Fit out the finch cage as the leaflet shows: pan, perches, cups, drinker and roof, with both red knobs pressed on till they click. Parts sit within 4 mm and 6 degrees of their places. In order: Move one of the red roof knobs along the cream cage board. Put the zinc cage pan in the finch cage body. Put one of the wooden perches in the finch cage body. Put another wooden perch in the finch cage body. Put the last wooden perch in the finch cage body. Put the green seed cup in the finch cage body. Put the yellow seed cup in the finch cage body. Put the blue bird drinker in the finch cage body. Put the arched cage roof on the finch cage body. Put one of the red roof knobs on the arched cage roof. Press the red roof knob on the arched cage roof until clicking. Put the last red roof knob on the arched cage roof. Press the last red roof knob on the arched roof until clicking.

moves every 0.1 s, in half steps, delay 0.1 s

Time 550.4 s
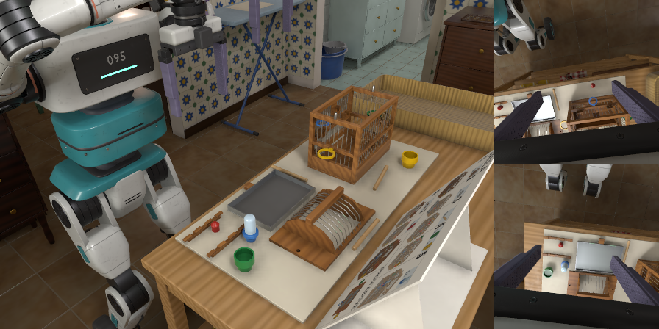C533 R468590455500600500567500574128e410535409 L513579539500600500567500574128e466525596

hold
B500500505
B500500519
B500500537
R501500503 L500500504 B500500552
B500500561
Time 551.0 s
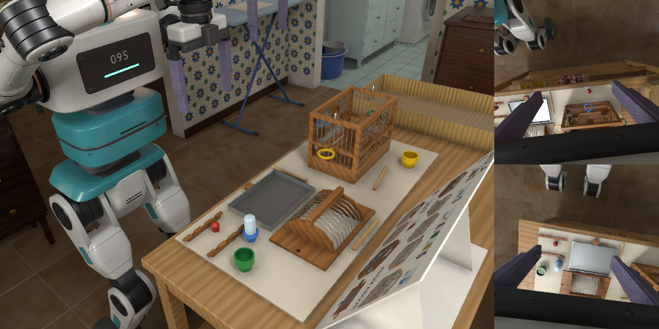C533 R474590465500600500558500582128e420535411 L508579554500600500557500582128e457525603

L499500502 B500500562
B500500557
R500500500 B500500545
B500500529
L501500498 B500500512
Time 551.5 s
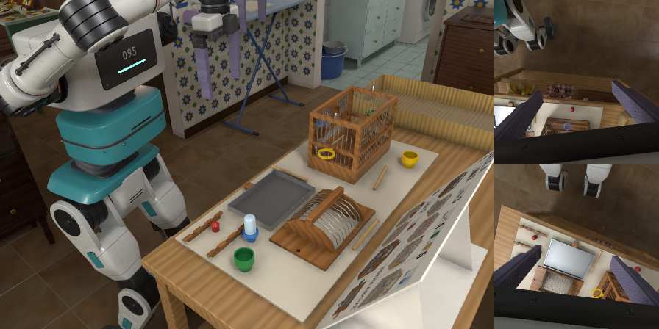C533 R480590479500600500543500590128e437535419 L498579573500600499543500590128e437525614

R499500497 L502500496
hold
hold
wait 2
R499500497
R495500481
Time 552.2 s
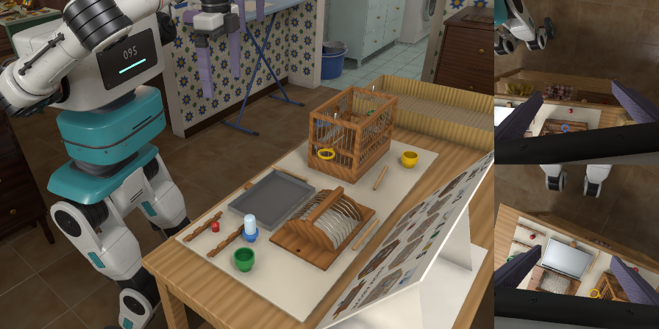C533 R480590479500600500543500590128e437534418 L498579573500600500543500590128e437525614

R489500459
R479498424
R469498395
R463498379e434512406
R461498374e426514412
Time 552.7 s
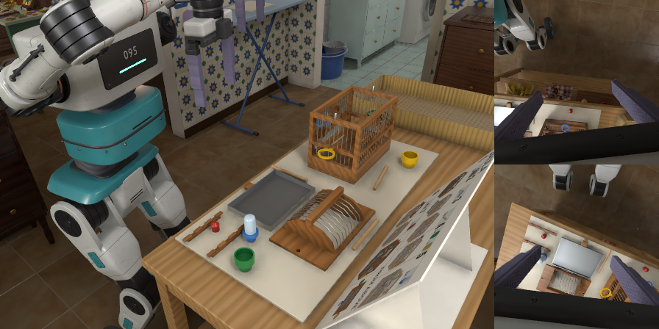C533 R473590457501600500543499590128e426537400 L498579572500600500543500590128e437525614

R461498374e425520420
R461500372e424526428
R463500373e422528436
R463498373e417518449
R464498377e417510460
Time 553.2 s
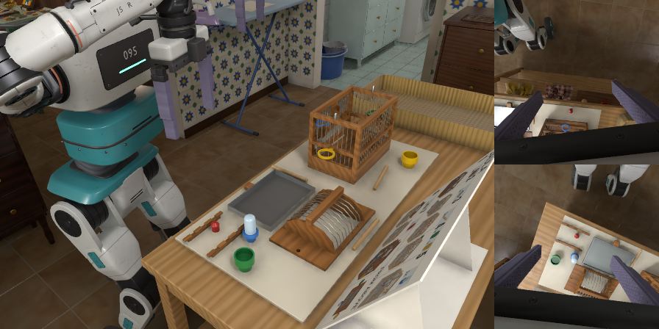C533 R464590426500600501543499590128e404543380 L498579572500600500543500590128e437525614

R465498384e427516468
R475498412e450516480
R484498444
R493498474
hold
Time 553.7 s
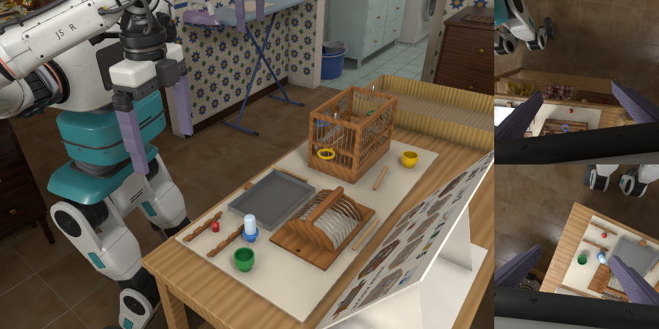C533 R457589402500600501543499590128e392547375 L498579572500600500543500590128e437525614

hold
hold
hold
L501502503498500499500
L506504507494498500500
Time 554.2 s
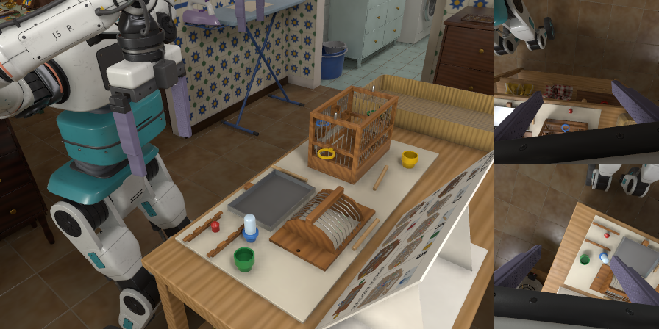C533 R457589402500600500543500590128e392547375 L498579573500600500543500590128e437525614

L509506510492496499500
L514508512487496499500
L518512514484496498500e505542530
L520518515481496499500e510554534
L524522516479496498500e512560533
